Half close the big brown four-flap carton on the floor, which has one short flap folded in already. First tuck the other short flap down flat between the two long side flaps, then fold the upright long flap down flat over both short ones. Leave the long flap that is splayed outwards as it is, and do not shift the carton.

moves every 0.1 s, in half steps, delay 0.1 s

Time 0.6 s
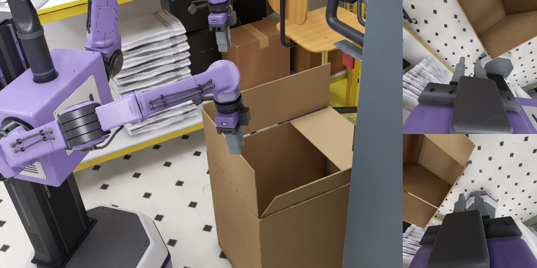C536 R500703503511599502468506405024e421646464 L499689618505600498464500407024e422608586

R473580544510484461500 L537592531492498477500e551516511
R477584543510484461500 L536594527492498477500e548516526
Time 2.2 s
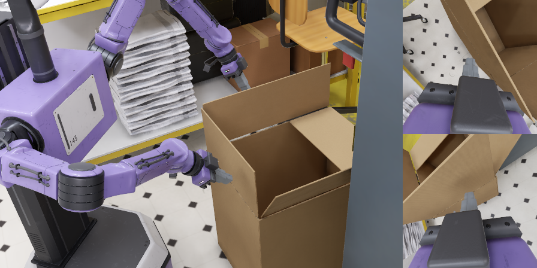C536 R493745522565571527508530405000e417671442 L515736626540591485465500406000e444620617

R511500503
R524500511
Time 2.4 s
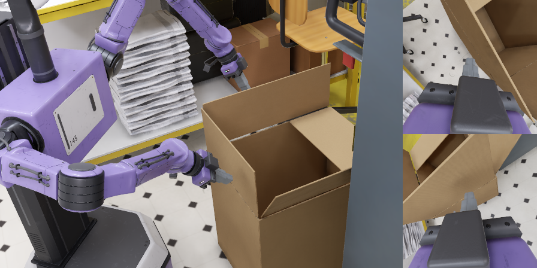C536 R493745522565571527508530405000e417671442 L515736626540591485465500406000e444620617

R547500522
R568500532
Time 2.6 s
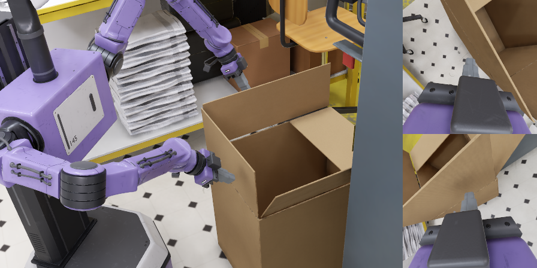C536 R496745523565571527508530405000e418671443 L515736626540591485465500406000e444620617

R583506537
R588514539
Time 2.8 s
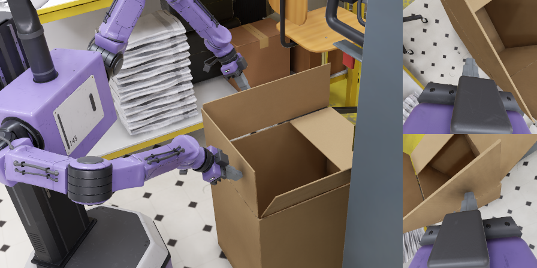C536 R502745526565571527507530405000e421671448 L515736626540591486465500406000e444620617

R588526539
R585540536
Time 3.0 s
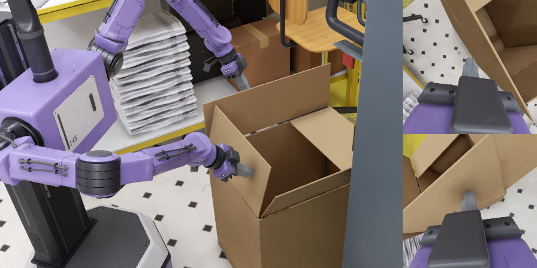C536 R510747529565571527507530405000e424672454 L515736626540591486465500406000e444620617

R577556533
R567566528
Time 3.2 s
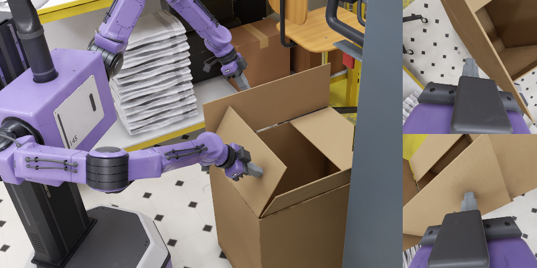C536 R518751533565571527507530405000e427676462 L515736626540591486465500406000e444620617

R550568522
R536564516
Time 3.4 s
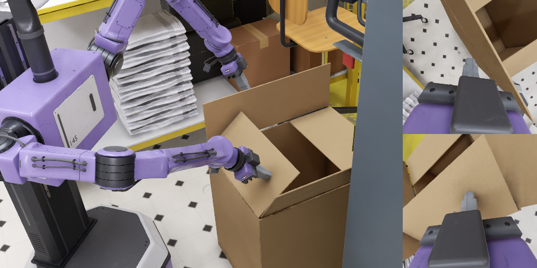C536 R524757535565571527508530405000e429681469 L515736626540591486465500406000e444620617

R524554511
R517544506
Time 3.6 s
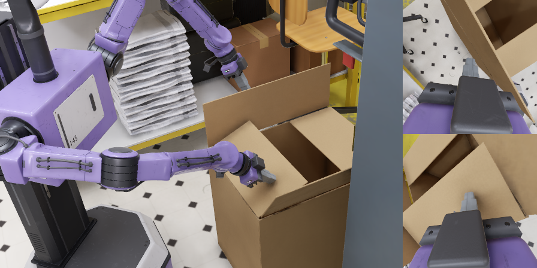C536 R527762536565571527508530405000e430687475 L515736626540591486465500406000e444620617

R510532502
R506522500
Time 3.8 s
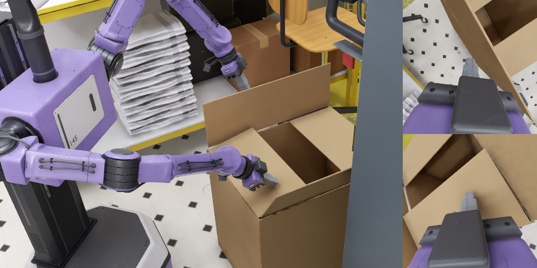C536 R528766537565571527508530405000e429691479 L515736626540591486465500406000e444620617

R503516500
R501512501
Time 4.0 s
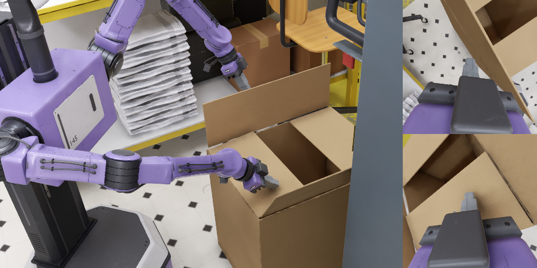C536 R528768537565571527508530405000e429693480 L515736626540591485465500406000e444620617

hold
R500506500
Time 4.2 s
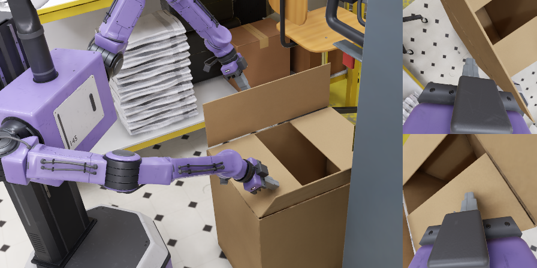C536 R529769537565571527508530405000e429694481 L515736626540591485465500406000e444620617

hold
hold
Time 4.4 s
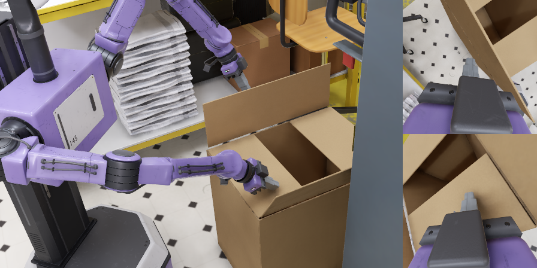C536 R529769537565571527508530405000e429694481 L515736626540591485465500406000e444620617

hold
R499488499 L505500487
R494470497500500500531e504482475 L511500471
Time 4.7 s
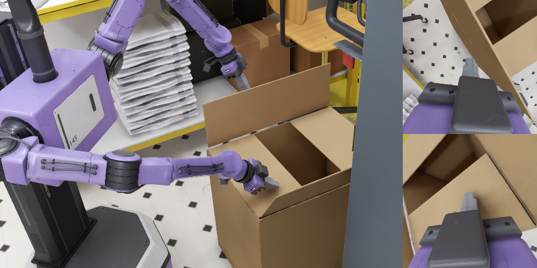C536 R529769537565571527508530405000e429694481 L515736626540591485465500406000e444620617

R486440491 L522500444
R475418485501500501540 L532500419
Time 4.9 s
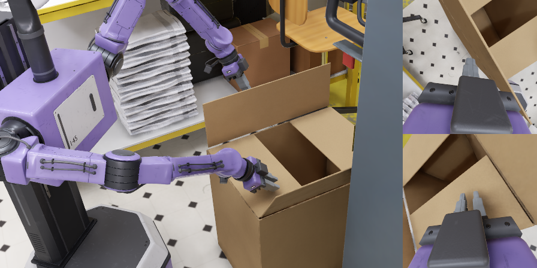C536 R528766537565571527508529405030e429693480 L516736623540591485466500406000e444620616

R461404476500500500532 L539504404
R449404471500500500536 L542512398
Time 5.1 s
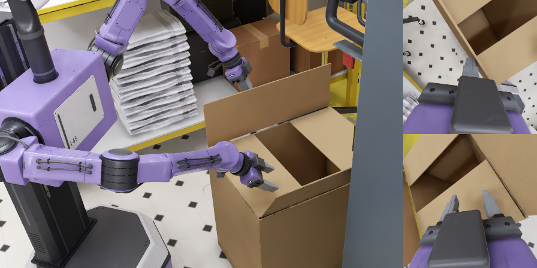C536 R525757535565571527507530405063e429684471 L520736614540591486466500406000e447621609

R435410465 L542526398
R428416460 L542538401
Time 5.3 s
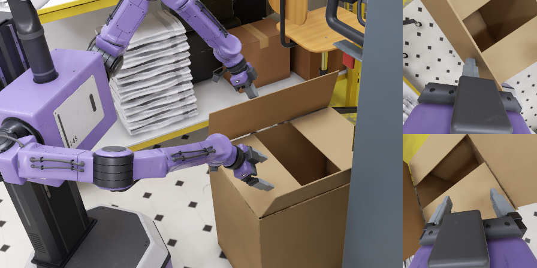C536 R521750533566570527507530405094e429680467 L523737607540591486466500406000e449621606

R418426456 L539556410
R416436453e455442416 L536568418
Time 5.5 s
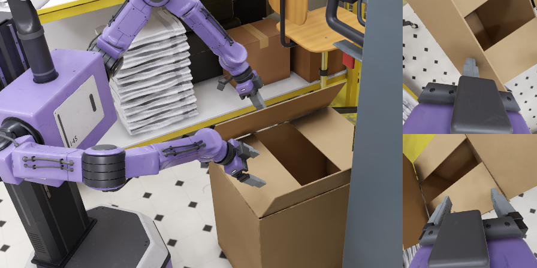C536 R514743529566570527507530405094e426673460 L526741598539591486466500406000e452624600

R416448453e451452420 L530582429
R422458457e452464430 L525588442
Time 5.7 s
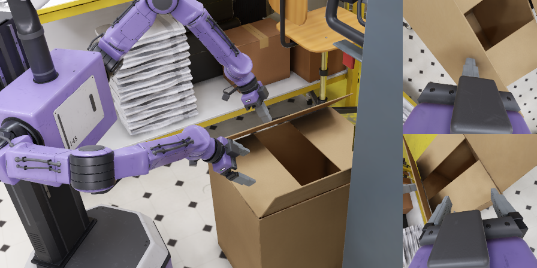C536 R505736524566570527507530405094e420665448 L530750589539591486465500406000e459632596

R439470466 L517584457
R457482477 L512574472
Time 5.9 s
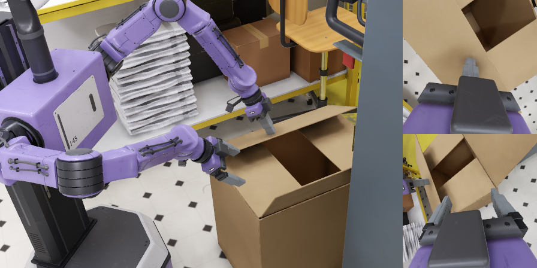C536 R500734521566570527508530405094e418663445 L532756586539591486465500406000e462635595

R476492489 L508558485
R490498495 L505544493
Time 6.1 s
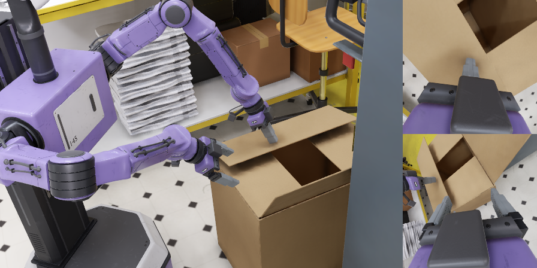C536 R496732519566570527508530405094e415661442 L533762583539591486465500406000e465640596

L503530497
L501520499
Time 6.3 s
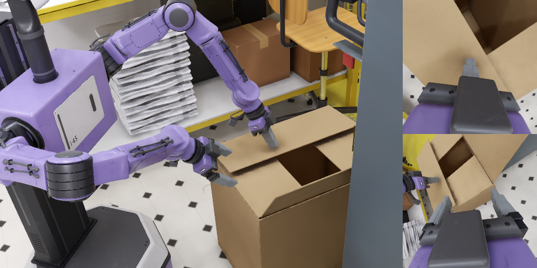C536 R496732519566570527508530405094e414661441 L533766582540591486466500406000e467644597

L501514499
L500510500
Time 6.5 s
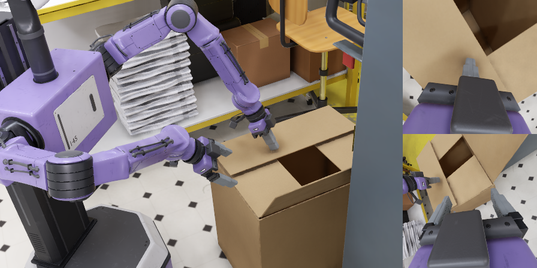C536 R496732519565571527507530405094e414661441 L533768582540591486465500406000e468646598

L500508500
L500506500
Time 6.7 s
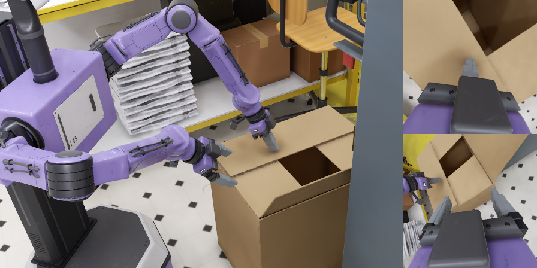C536 R496732519565571527507530405094e414661441 L533769582540591485465500406000e469647599

L500504500
hold
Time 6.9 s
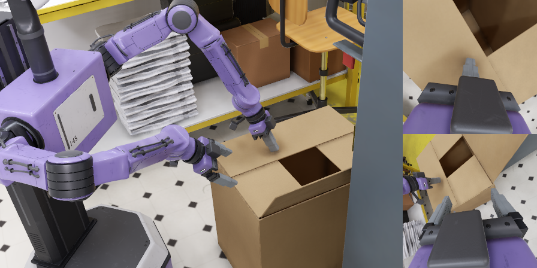C536 R496732519565571527507530405094e414661441 L533769582540591486465500406000e469647599

hold
L499490501
L496474501500500500531
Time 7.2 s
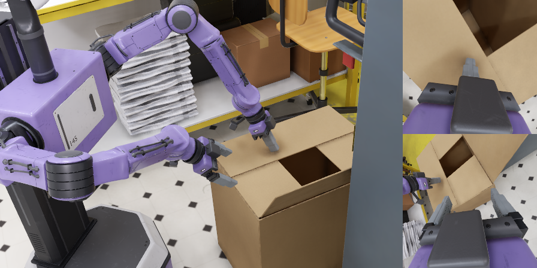C536 R496732519565571527507530405094e414661441 L533769582540591486466500406000e469647599

L490442504
L481418506500500500540
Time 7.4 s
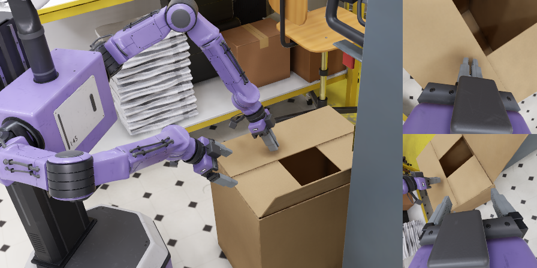C536 R496732519565571527507530405094e414661441 L533765583540591485466500406031e467644598

L471402510500500500532e447418470
L461400514500500500540
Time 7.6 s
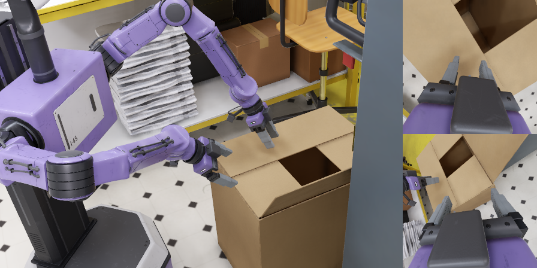C536 R496732519565571527507530405094e414661441 L531759583540590485465500406062e465640598

L447406519500500500531
L438412522
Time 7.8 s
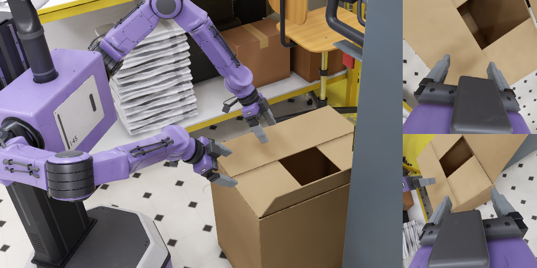C536 R496732519565571527507530405094e414661441 L528750584540590485465500406094e460632595

L431426526
L434438526
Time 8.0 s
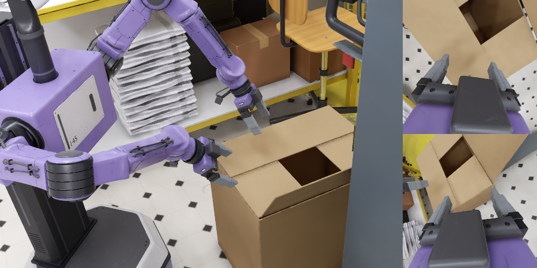C536 R496732519565571527507530405094e414661441 L522742586541590485465500406094e453625596

L445458520
L461474514
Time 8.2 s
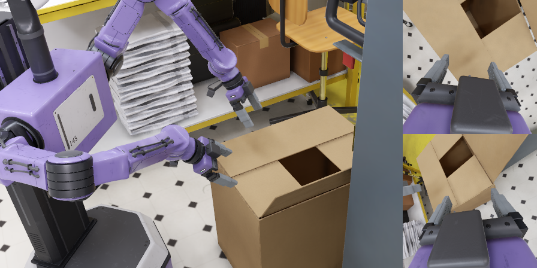C536 R496732519565571527508530405094e414661441 L516737589541590485466500406094e447619597

L477488508
hold
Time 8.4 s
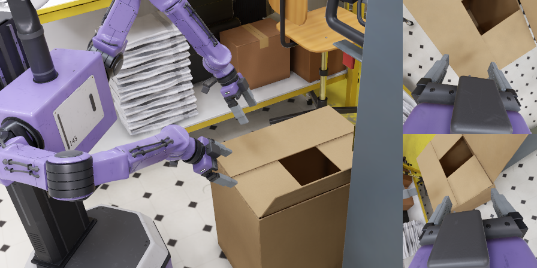C536 R496732519565571527507530405094e414661441 L512735590540590485465500406094e442616599

hold
hold
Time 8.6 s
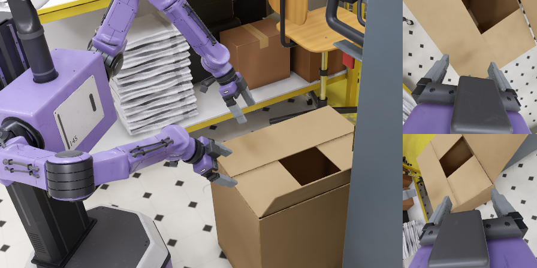C536 R496732519565571527507530405094e414661441 L512734590540590485465500406094e442616599

hold
hold
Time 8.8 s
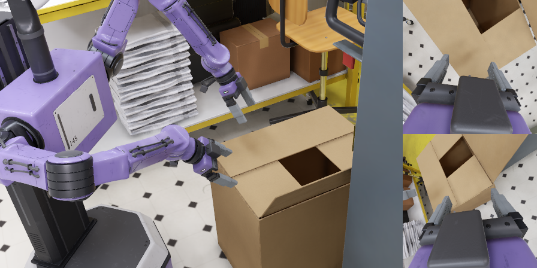C536 R496732519565571527507530405094e414661441 L512734590540590485465500406094e442616598

hold
hold
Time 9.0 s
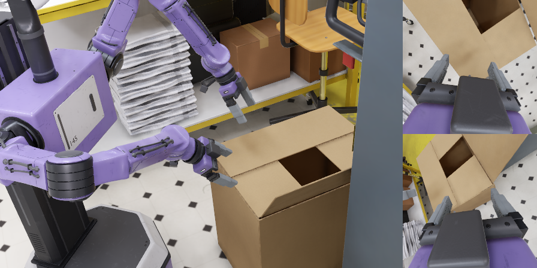C536 R496732519565571527507530405094e414661441 L512734590540590485465500406094e442616598

hold
hold
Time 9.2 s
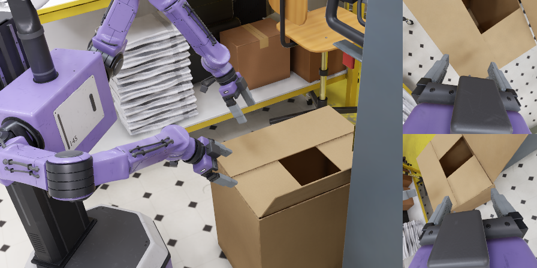C536 R496732519565571527507530405094e414661441 L512734590540590485465500406094e442616598

hold
hold
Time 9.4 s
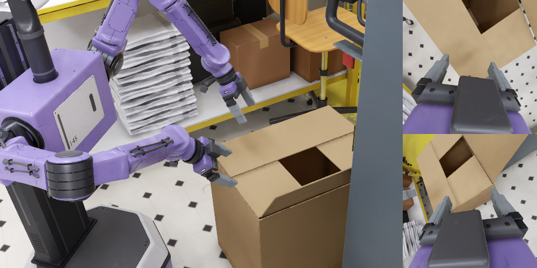C536 R496732519565571527507530405094e414661441 L512734590540590485465500406094e442616598

done
